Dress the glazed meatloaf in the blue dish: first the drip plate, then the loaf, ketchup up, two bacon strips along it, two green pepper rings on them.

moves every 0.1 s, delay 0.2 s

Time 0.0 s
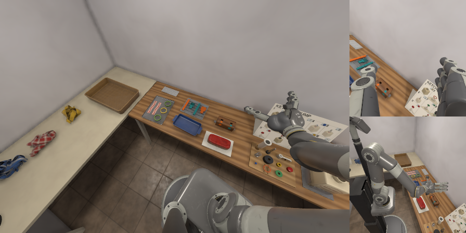C556 R618611343511529595592460501152t500408676i530590678m500590678r470590678e556519237 E537557

hold
B500500501
B500500505
B500500511
B500500517
B500500523
B500500528
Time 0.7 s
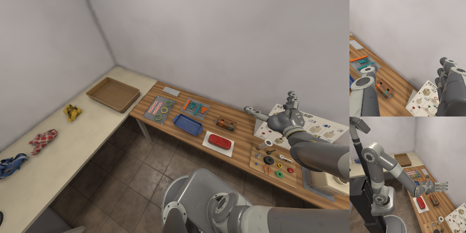C556 R618611343511529595592460501152t500408676i530590678m500590678r470590678e556519237 E537557

R499500500 B500500533
B500500537
B500500542
B500500547
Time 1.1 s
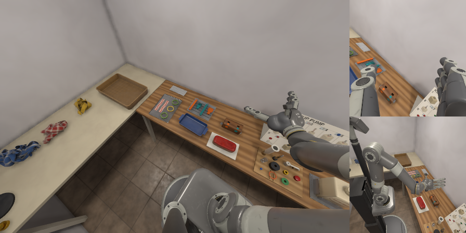C556 R618611343511529595592460501152t500408676i530590678m500590678r470590678e556519237 E537557

R500500501 B500500552
B500500556
B500500559
B500500563
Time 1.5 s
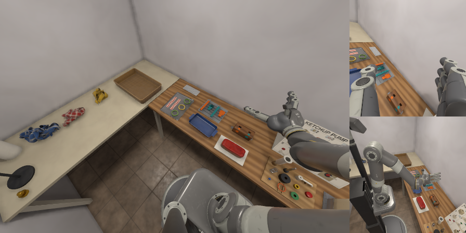C556 R618611343511529595592460501152t500408676i530590678m500590678r470590678e556519238 E537557

B500500567
B500500570
R499500500 B500500573
B500500576
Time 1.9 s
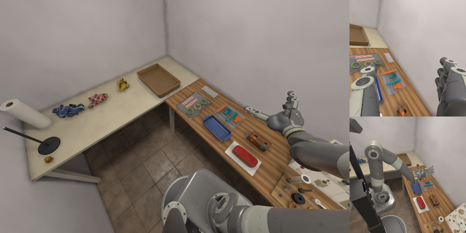C556 R618611344511529595592460501152t500408676i530590678m500590678r470590678e556519238 E537557

B500500579
B500500580
B500500582
B500500583
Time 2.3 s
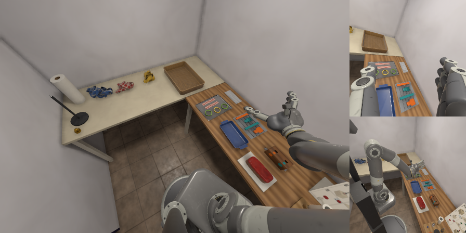C556 R617611344511529595592460501152t500408676i530590678m500590678r470590678e556519237 E537557

B500500584
B500500585
B500500586
B500500585
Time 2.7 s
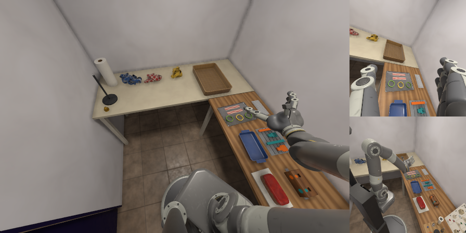C556 R618611344511529595592460501152t500408676i530590678m500590678r470590678e556519238 E537557

B500500585
B500500584
B500500583
B500500582
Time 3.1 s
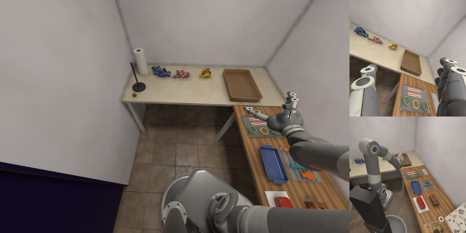C556 R618611344511529595592460501152t500408676i530590678m500590678r470590678e556519237 E537557

B500500580
B500500578
B500500575
B500500572
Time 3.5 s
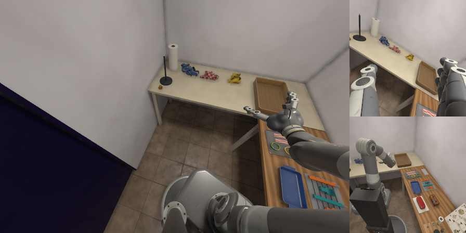C556 R618611344511529595592460501152t500408676i530590678m500590678r470590678e556519237 E537557

B500500569
B500500566
B500500563
B500500558
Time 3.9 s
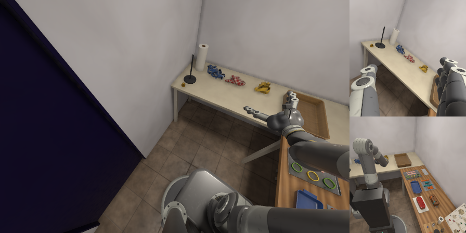C556 R618611344511529595592460501152t500408676i530590678m500590678r470590678e556519237 E537557

B500500554
R501499499 B500500550
B500500545
B500500540
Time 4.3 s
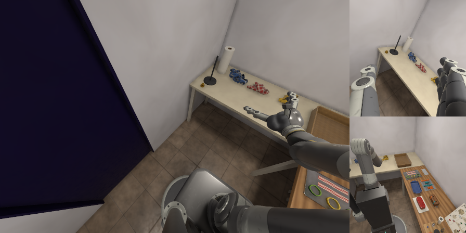C556 R617611344511529595592460501152t500408676i530590678m500590678r470590678e556519237 E537557

B500500536
B500500531
B500500525
B500500520
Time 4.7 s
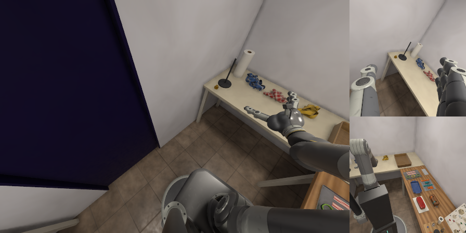C556 R618611343511529595592460501152t500408676i530590678m500590678r470590678e556519237 E537557

B500500515
R501500499 B500500509
hold
B504500496
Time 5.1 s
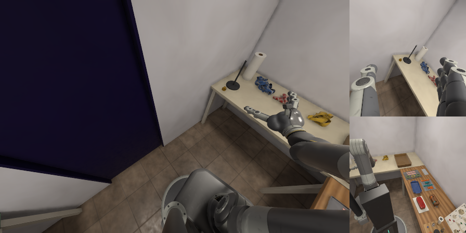C556 R618611343511529595592460501152t500408676i530590678m500590678r470590678e556519237 E537557

B511500487
B521500477
B529499467
R503501501 B537499457
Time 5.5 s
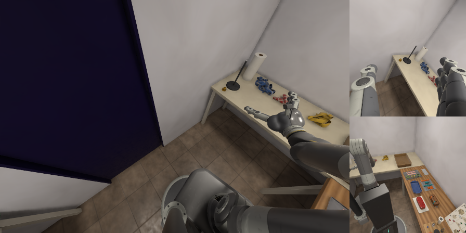C556 R618611343512529595592460501152t500408676i530590678m500590678r470590678e558519238 E537557

B544498450
B551497443
B557497437
B562496433
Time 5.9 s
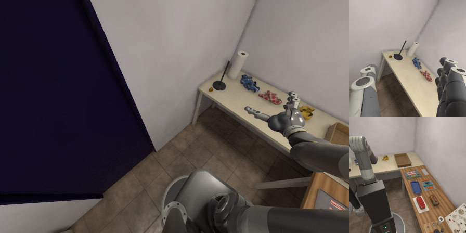C556 R618611343512529595592460501152t500408676i530590678m500590678r470590678e559519239 E537557

B565496427
B567495425
R501500499 B569495424
B569495424
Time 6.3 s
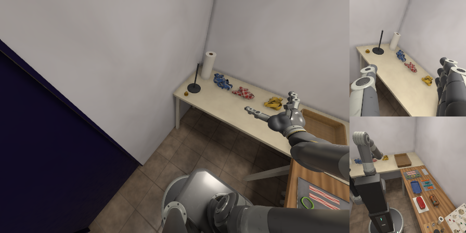C556 R618611343511529595592460501152t500408676i530590678m500590678r470590678e559519239 E537557

B568495426
B566495427
B562496431
B558496436
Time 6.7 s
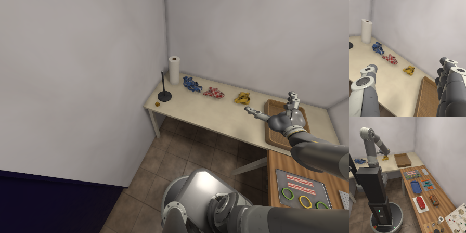C556 R618611343511529595592460501152t500408676i530590678m500590678r470590678e559519239 E537557

B553496442
B547497449
B540498458
R498499499 B532498466
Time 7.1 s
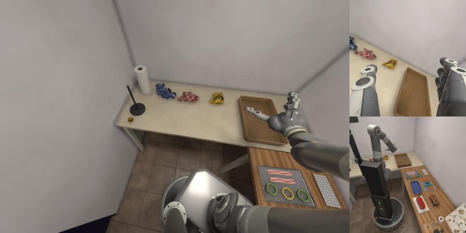C556 R618611343511529595592460501152t500408676i530590678m500590678r470590678e558519238 E537557

B523498474
B515499485
R498499499 B506499494
hold
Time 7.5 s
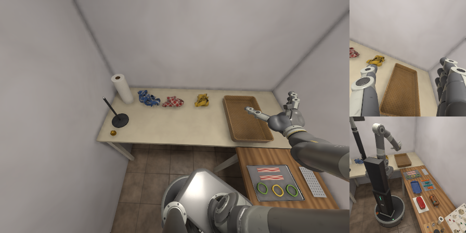C556 R618611343511529595592461501152t500408676i530590678m500590678r470590678e556519237 E537557

hold
hold
R501501501
hold
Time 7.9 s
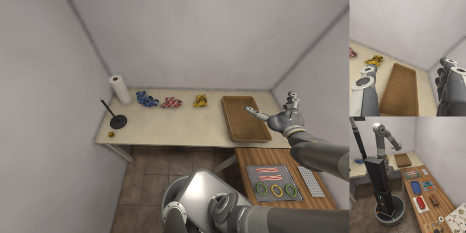C556 R618611343511529595592460501152t500408676i530590678m500590678r470590678e556519237 E537557

hold
hold
hold
hold
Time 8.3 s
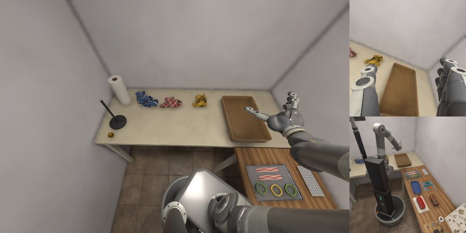C556 R618611343511529595592460501152t500408676i530590678m500590678r470590678e556519237 E537557

B500500500
R500503500e500503500
R500510500e500510500
R500517500e500517500
R500522500e501520501
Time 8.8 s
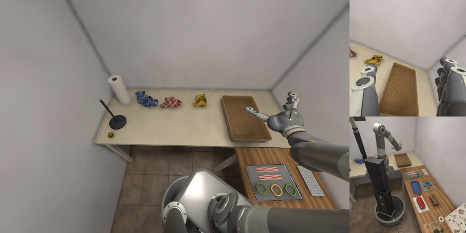C556 R618611343511529595592460501152t500408676i530590678m500590678r470590678e556519237 E537557

R500526500e504521504
R500524500e503521503
R500521500e500520500
R500519500e499520499
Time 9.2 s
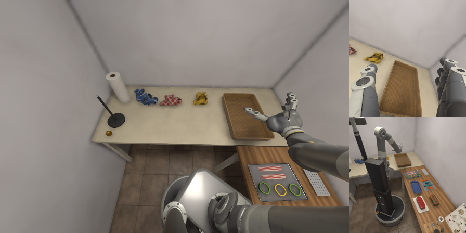C556 R618613343511529595592460501152t500408676i530590678m500590678r470590678e557519238 E537557

R500520500e500520500
R500520500e500520500
R500520500e500520500
R500519500e499520499
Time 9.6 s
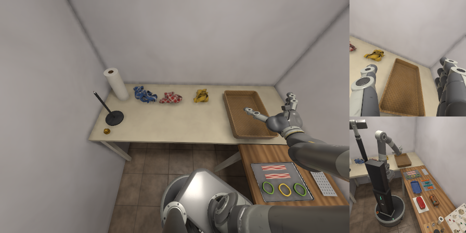C556 R618613343511529595592460501152t500408676i530590678m500590678r470590678e557519238 E537557

R500519500e499520499
R500517500e498520498
R500512500e495518495
R500505500e496510496
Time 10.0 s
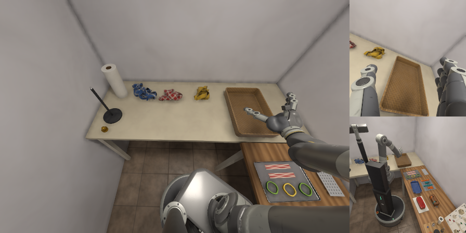C556 R618612343511529595592460501152t500408676i530590678m500590678r470590678e557519238 E537557

hold
hold
hold
hold
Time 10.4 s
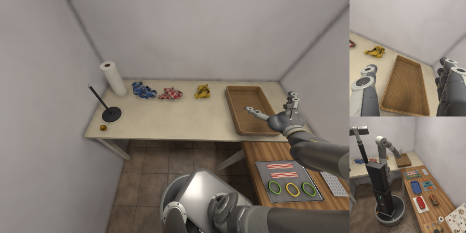C556 R618611343511529595592460501152t500408676i530590678m500590678r470590678e556519237 E537557

E499500
E487499
E465497
E436494
E407492
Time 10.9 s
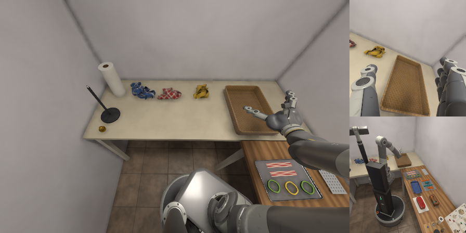C556 R612611349506529595592460506152t500408676i530590678m500590678r470590678e556519240 E535556

E381490
E360488
E345487
E337486
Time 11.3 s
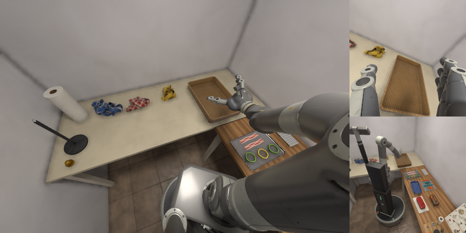C554 R548612386463529588579460547152t500408676i530590678m500590678r470590678e547519263 E508554

E336486
E343487
E358488
E380490
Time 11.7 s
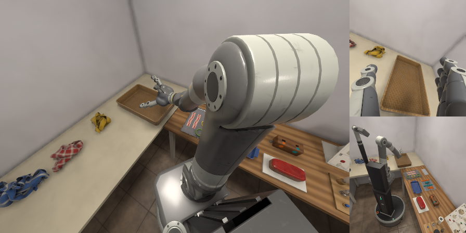C550 R437613379414529543530460587152t500408676i530590678m500590678r470590678e516521285 E467551

E407492
E437494
hold
hold
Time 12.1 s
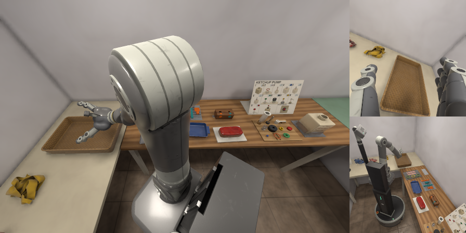C548 R379614335404529500488460591152t500408676i530590678m500590678r470590678e491521285 E441548

hold
hold
hold
hold
hold
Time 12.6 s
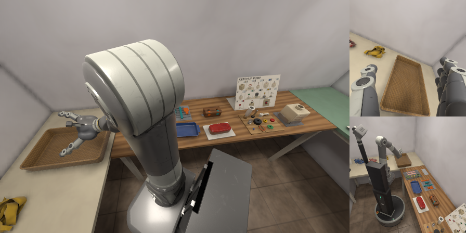C548 R374614328404529495484460590152t500408676i530590678m500590678r470590678e489521285 E438548

R502502505500501498500t500507500i500493500m500493500r500493500
R505505511501502495500t500512500i500488500m500488500r500488500
R509509520502503492500i500489500m500489500r500489500
R512513528503504489500t500509499i500490499m500490499r500490499
R515516535504505485500t500507499i500490499m500490499r500490499
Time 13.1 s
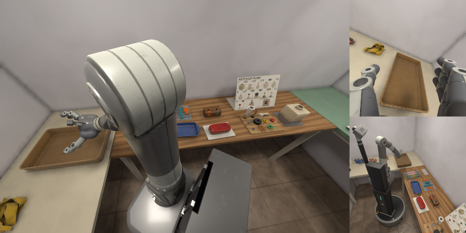C548 R376616333407536498483460590138t500418677i530579679m500579679r470579679e489521285 E438548

R517519540504507483500t500507500i500489500m500489500r500489500
R518519542504507482500t500507500i500488500m500488500r500488500
R518519542504507482500t500507500i500488500m500488500r500488500
R517520543504507482500t500508500i500488500m500488500r500488500
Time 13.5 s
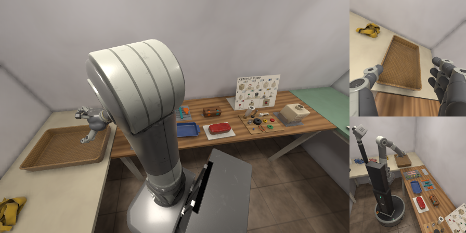C548 R383624350418556508481460590118t500426676i530567678m500567678r470567678e488521286 E438548

R517520542504507482500t500508499i500488500m500488500r500488500
R517520542505507482500t500509499i500488500m500488500r500488500
R517520541505507482500t500510500i500488500m500488500r500488500
R516521541504507482500t500510500i500495500m500495500r500495500
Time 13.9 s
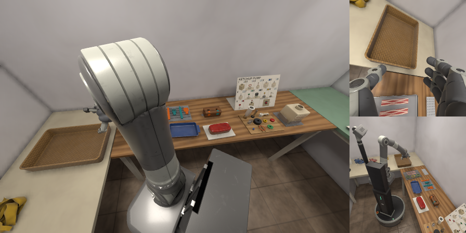C548 R392634369437575520479459589094t500434676i530552678m500552678r470552678e482522292 E438548

R516521542504507482500t500511500i500495500m500495500r500495500
R517522542504507482500t500511500
R517522542502506484500t500511500
R518522543500506486500t500502500i500497500m500497500r500497500
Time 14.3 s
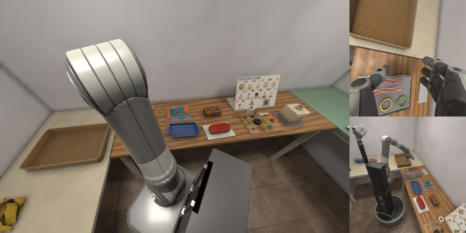C548 R400643388461587529478460589076t500446676i530545678m500545678r470545678e470526299 E438548

R519523544497505488500t500508499i500494499m500494499r500494499
R519524545494504491500t500501500i500499500m500499500r500499500
R519524546493504493500t500509499i500497500m500497500r500497500
R519524547492504494500t500502500i500503500m500503500r500503500
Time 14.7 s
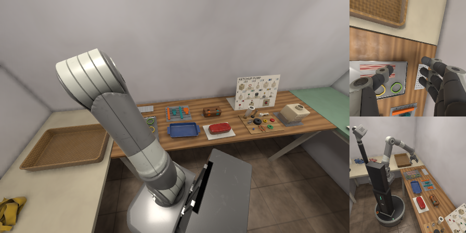C548 R408653408479594527478469592064t500453676i530541678m500541678r470541678e455535313 E438548

R519523546492504494500t500501500i500502500m500502500r500502500
R520523547492504494500
R520524546492503495500
R519524544492503495500
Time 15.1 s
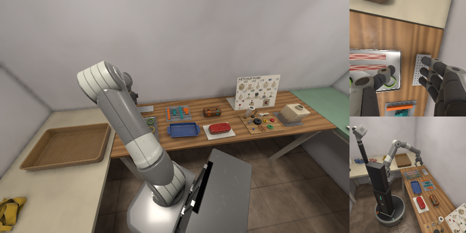C548 R417663428490598515481483597064t500455676i530543678m500543678r470543678e447551333 E438548

R517523543493503495500
R514521537495503496500
R512519529497502497500
R508514519498501499500
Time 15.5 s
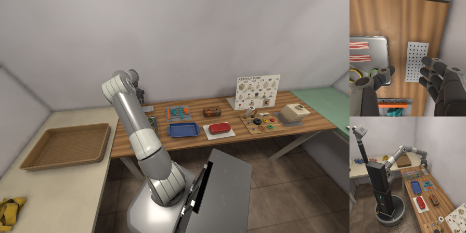C548 R425674446498600503485496599065t500455676i530543678m500543678r470543678e447573352 E438548

R504509510
R501504504
R500501501501500500500
hold
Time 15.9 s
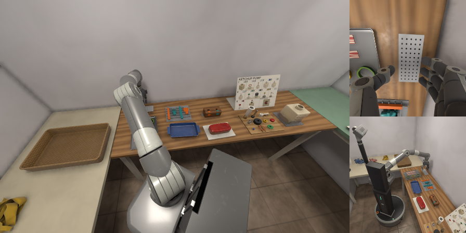C548 R427679451500600501486499599065t500455676i530543678m500543678r470543678e448582358 E438548

R500499500
hold
hold
hold
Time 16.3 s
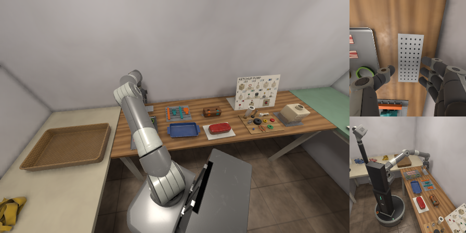C548 R427678451500600502486498599065t500455676i530543678m500543678r470543678e448581358 E438548

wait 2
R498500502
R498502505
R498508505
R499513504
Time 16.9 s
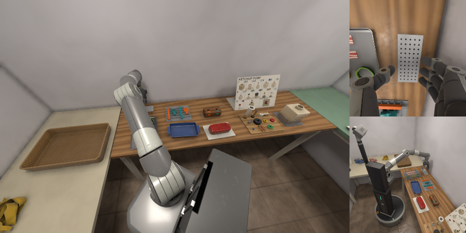C548 R427679452500600502486498599065t500455676i530543678m500543678r470543678e448583359 E438548

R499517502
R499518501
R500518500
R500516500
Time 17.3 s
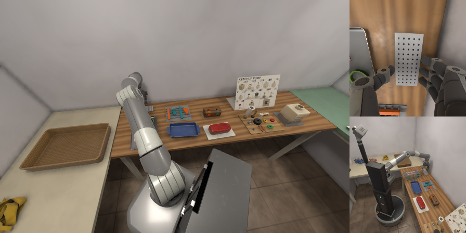C548 R426686454500600502486498599065t500455676i530543678m500543678r470543678e448588361 E438548

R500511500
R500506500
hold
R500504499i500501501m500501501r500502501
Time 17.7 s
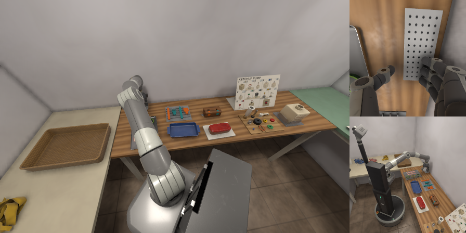C548 R426690454500600502486497599064t500455676i530542678m500542678r470542678e448590361 E438548

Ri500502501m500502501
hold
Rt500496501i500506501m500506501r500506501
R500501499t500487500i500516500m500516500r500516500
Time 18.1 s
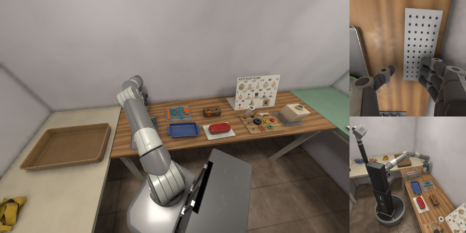C548 R426690454499600503486497599064t500455676i530543678m500543678r470543678e448589361 E438548

R500498499t500480500i500526499m500526499r500526499
R498494500t500478500i500530498m500530498r500530498
R496491500i500517499m500517499r500517499
R494494498i500504500m500504500r500504500
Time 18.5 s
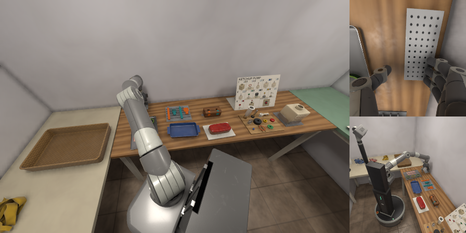C548 R426689454500600502486498599104t500439676i530566678m500566678r470566678e448589361 E438548

R492498498i500496501m500496501r500496501
R491500499
R491500499i500497500
R491500498500499500500
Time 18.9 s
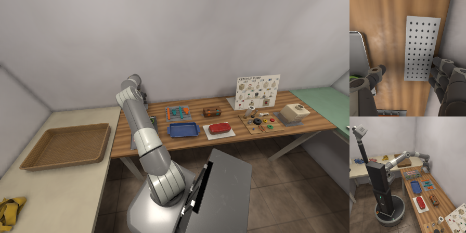C548 R423687453500600502486498599116t500431676i530570678m500570678r470569678e447589360 E438548

R491500499m500499500
R490500499
R490500499
R490499498
